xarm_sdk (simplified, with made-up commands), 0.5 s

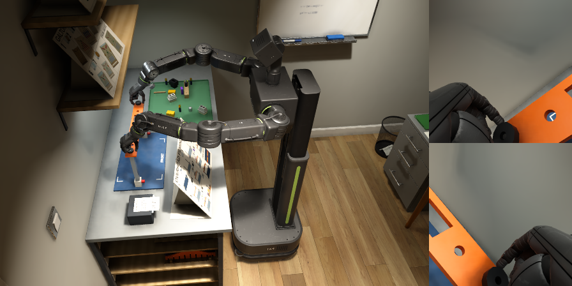R 713 -200 257, -2 -1 -100, 99 15 -2, 23, tips 12 14 104, 13 64 106, 5 36 62, -8 34 53, -18 33 48. L 721 158 257, -1 0 -100, -100 -8 1, 23, tips 13 -14 105, 12 -64 105, 6 -36 62, -8 -34 54, -18 -33 48. Base. Camera 412 1325 1386, -5 -72 -69, -100 8 -2
right.set_servo_cartesian([713.4, -199.8, 257.0, -178.6, 0.4, 98.4])
right.set_gripper_position(242)
right.move_thumb(12.0, 14.5, 104.4)
right.move_index(12.7, 63.7, 105.5)
right.move_middle(5.4, 36.2, 61.7)
right.move_ring(-8.0, 33.5, 53.3)
right.move_little(-18.2, 33.1, 48.1)
left.set_servo_cartesian([721.4, 158.2, 256.6, 179.2, 0.1, -85.5])
left.set_gripper_position(246)
left.move_thumb(12.8, -14.2, 104.8)
left.move_index(12.3, -63.8, 105.5)
left.move_middle(5.6, -36.5, 61.9)
left.move_ring(-7.8, -33.6, 54.2)
left.move_little(-18.0, -33.2, 48.3)
base.move(0.0, 0.0, 0.0)

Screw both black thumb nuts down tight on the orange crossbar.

right.set_servo_cartesian([717.2, -202.3, 257.1, -179.9, -0.1, 138.4])
right.set_gripper_position(154)
right.move_thumb(13.0, 19.4, 104.4)
right.move_index(12.7, 57.8, 105.5)
right.move_middle(5.5, 36.3, 61.9)
right.move_ring(-8.0, 33.5, 55.0)
right.move_little(-17.8, 33.1, 49.9)
left.set_servo_cartesian([723.6, 157.9, 257.3, 180.2, 0.2, -45.5])
left.set_gripper_position(147)
left.move_thumb(12.8, -20.2, 104.8)
left.move_index(13.2, -57.8, 105.5)
left.move_middle(5.6, -36.5, 62.5)
left.move_ring(-8.8, -33.6, 55.0)
left.move_little(-18.0, -33.2, 50.2)
base.move(-0.1, -0.2, 0.0)
